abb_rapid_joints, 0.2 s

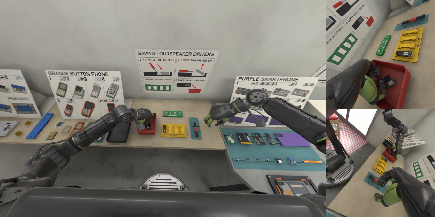R joints 46 67 -55 105 105 -68 -63, 395 -256 100, 2 0 -100, 2 100 0, 24, tips 15 27 125, 24 66 125, 6 66 126, -10 40 66, -21 39 60. L joints 29 39 -49 110 40 -61 12, 443 108 19, 0 -1 -100, -76 65 -1, 8, tips 18 -30 107, 18 -64 108, 7 -44 74, -10 -40 63, -22 -39 59. Torso joints 442. Base. Camera 98 1 604, 62 2 -79, 3 -100 0
T_ROB_R: MoveAbsJ [46.0,66.9,-54.9,105.1,105.0,-67.9,-63.0], vmax, fine, tool0;
T_ROB_R: g_MoveTo 23.9;
T_ROB_R: Set_thumb [14.8,27.0,124.5];
T_ROB_R: Set_index [24.1,65.7,125.1];
T_ROB_R: Set_middle [5.9,66.2,125.6];
T_ROB_R: Set_ring [-9.5,39.9,65.9];
T_ROB_R: Set_little [-21.1,39.2,59.6];
T_ROB_L: MoveAbsJ [29.4,39.3,-49.4,110.5,40.4,-61.2,12.2], vmax, fine, tool0;
T_ROB_L: g_MoveTo 8.4;
T_ROB_L: Set_thumb [17.6,-30.3,106.6];
T_ROB_L: Set_index [17.9,-63.8,107.8];
T_ROB_L: Set_middle [6.6,-43.6,73.5];
T_ROB_L: Set_ring [-9.6,-40.4,63.4];
T_ROB_L: Set_little [-21.7,-38.7,58.7];
Set_torso [442.1];
Set_base [0.0,0.0,0.0];

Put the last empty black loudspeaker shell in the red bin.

T_ROB_R: Set_thumb [14.9,27.4,124.6];
T_ROB_R: Set_index [24.1,65.8,125.1];
T_ROB_R: Set_middle [5.9,66.2,125.7];
T_ROB_R: Set_little [-21.3,39.7,59.1];
T_ROB_L: MoveAbsJ [31.4,39.6,-48.6,113.0,41.8,-64.8,13.4], vmax, fine, tool0;
T_ROB_L: g_MoveTo 7.9;
T_ROB_L: Set_thumb [17.5,-30.1,106.8];
T_ROB_L: Set_index [17.9,-63.8,107.7];
T_ROB_L: Set_middle [6.6,-43.6,73.1];
T_ROB_L: Set_ring [-9.6,-40.4,65.3];
T_ROB_L: Set_little [-21.6,-38.7,58.9];
